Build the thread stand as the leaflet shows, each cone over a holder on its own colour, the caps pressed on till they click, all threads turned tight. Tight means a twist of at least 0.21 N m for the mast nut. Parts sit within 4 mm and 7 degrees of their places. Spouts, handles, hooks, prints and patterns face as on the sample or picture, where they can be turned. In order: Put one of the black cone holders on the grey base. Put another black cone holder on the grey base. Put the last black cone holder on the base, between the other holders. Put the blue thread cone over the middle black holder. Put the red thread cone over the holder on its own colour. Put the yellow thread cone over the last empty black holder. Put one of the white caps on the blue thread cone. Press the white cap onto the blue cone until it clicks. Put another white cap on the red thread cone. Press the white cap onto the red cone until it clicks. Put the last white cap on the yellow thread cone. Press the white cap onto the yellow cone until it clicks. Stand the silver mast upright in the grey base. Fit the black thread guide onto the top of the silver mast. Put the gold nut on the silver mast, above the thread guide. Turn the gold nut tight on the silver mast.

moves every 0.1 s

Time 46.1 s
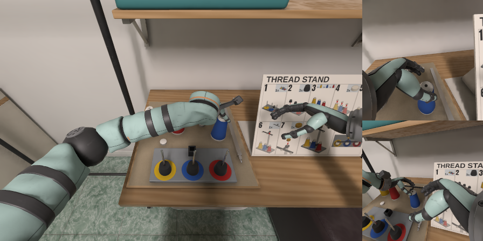C545 R566569312424564508511500599060t513503605i518575605m503576605e621596240 L541591347565575513520500402061t512497604i518424606m503423605e447571297 E500531

hold
hold
L499505499t500495500i500503500m500505500
L499513499
L499516499t500495500i500503500m500505500
L498517498i500503500m500503500
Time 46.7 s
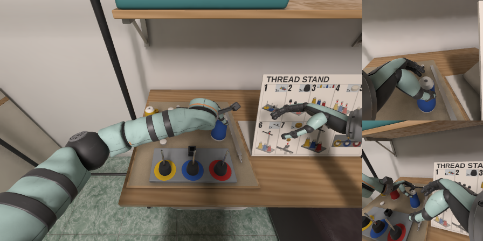C545 R566569312424564508511500599060t513503605i518575605m503576605e621596240 L541597347565575513520500402053t513493604i517427606m503428605e447574296 E500531

L499515498t500498500i500501500m500501500
L499512499t500493500i500503500m500502500
L499506499t501500500i500499500m500501500
Lt500501500i500502500
Li500501500
hold
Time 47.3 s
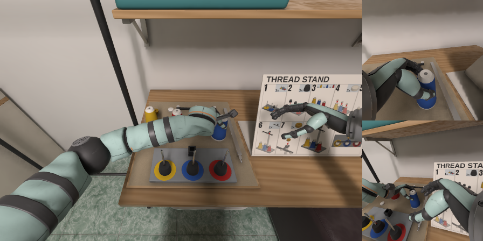C545 R566569312424564508511500599060t513503605i518575605m503576605e621596240 L541602347565575513520500402049t513491605i517430606m503430605e446578295 E500531

Lt500497500i500501500m500503500
Lt500495500i500504500m500505500
Lm500505500
Lt500496500i500504500m500505500
Lt500501500i500505500m500501500
Lt500496499i500503499m500502499
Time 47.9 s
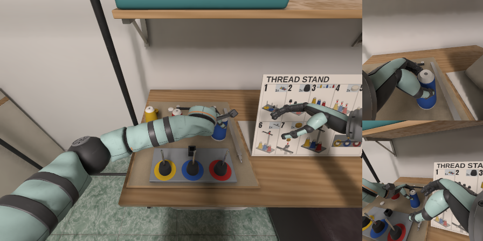C545 R566569312424564508511500599060t513503605i518575605m503576605e621596240 L541601347565575513520500402041t513488605i517435606m503434606e446578295 E500531

Lt500490499i500505499m500503499
Lt501485498i500506499m500504499
L498497498m500505499
L496489496501501499500t501486498i500508499m500507499
L493479492501502499500i500509499e491490504
L488471483500504500500
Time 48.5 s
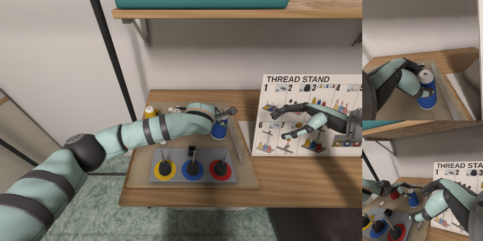C545 R566569312424564508511500599060t513503605i518575605m503576605e621596240 L539596345566574513518501402038t513486605i518436605m503435606e444576295 E500531

L481466475500506500500
L478465471500507500500
L477465470500507500500
L477465469499508500500
L477464469499508500500
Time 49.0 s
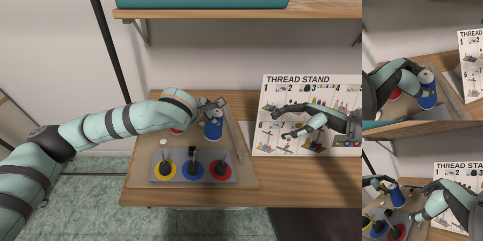C545 R566569312424564508511500599060t513503605i518575605m503576605e621596240 L527578329567574504506500400038t513486605i518437605m503435606e430569296 E500531

L477464469500507500500e474476499
L477465470500507501500
L477466469499508501500
L477469468499508500500
L477481469500507500500
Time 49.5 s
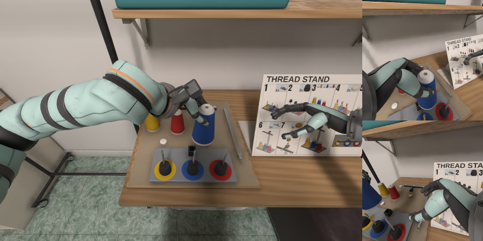C545 R566569312424564508511500599060t513503605i518575605m503576605e621596240 L516562314567574496494500400038t513486605i518437605m503435606e416556295 E500531

L479495473500506500500
L487507483499505500500
L495513494499504500500
L499510499
hold
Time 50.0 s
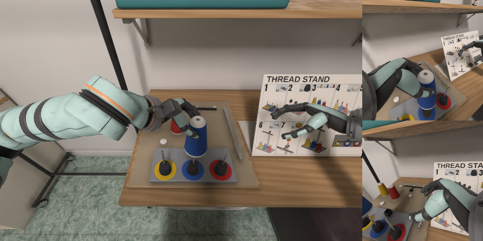C545 R566569312424564508511500599060t513503605i518575605m503576605e621596240 L511565307566574491486500401038t513486605i518437605m503435606e409559291 E500531

hold
hold
hold
hold
hold
L500507498501500501500
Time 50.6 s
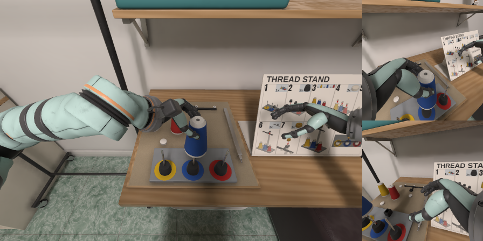C545 R566569312424564508511500599060t513503605i518575605m503576605e621596240 L511566307566574491486500401038t513486605i518437605m503435606e409559291 E500531

L501516497501500502500
L500523498
L499529499
L499531499
L499531499
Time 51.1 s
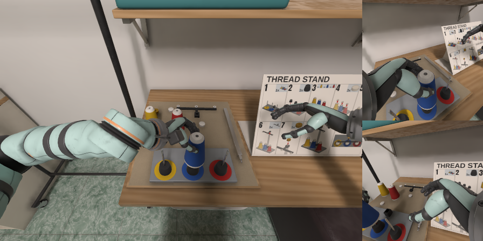C545 R566569312424564508511500599060t513503605i518575605m503576605e621596240 L511579307565576491486500401038t513486605i518437605m503435606e408569289 E500531

L499530499
L499526498
L499519498
L499513499
L499510499
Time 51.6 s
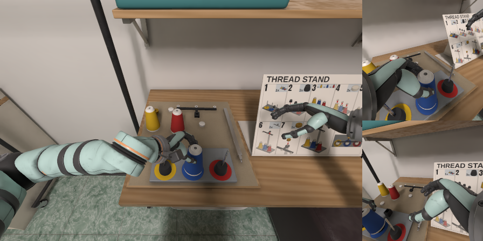C545 R566569312424564508511500599060t513503605i518575605m503576605e621596241 L511593307565576491486500401038t513486605i518437605m503435606e408580285 E500531

L499509499
L499508499
L499508499
L499504499
hold
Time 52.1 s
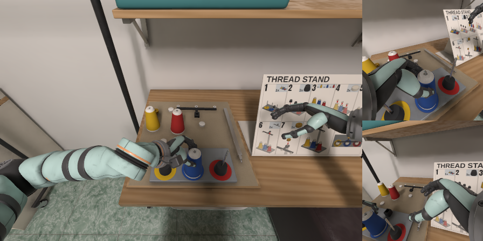C545 R566569312424564508511500599060t513503605i518575605m503576605e621596241 L511598307565576491486500401038t513486605i518437605m503435606e407583283 E500531

hold
Lt500493499i500504499m501503499
L499499499t501500500i500501500m500501500
Lt500501500i500499500m500499500
L500496499t500501500i500498500m500498500
L500486499500499500500t500502500i500498500m500497500
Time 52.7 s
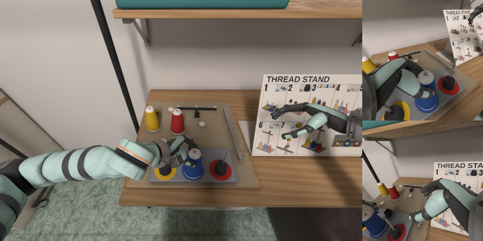C545 R566569312424564508511500599060t513503605i518575605m503576605e621596241 L511597307565576491486500401042t513488605i518435605m503433606e407583283 E500531

L498475500500498500500t500502500i500497500m500497500
L491468508500494500500t500507500i500492500m500492500
L483468517500491500500t500509500i500489500m500491500
L475479527500489499500i500492500
L469492536500489499500
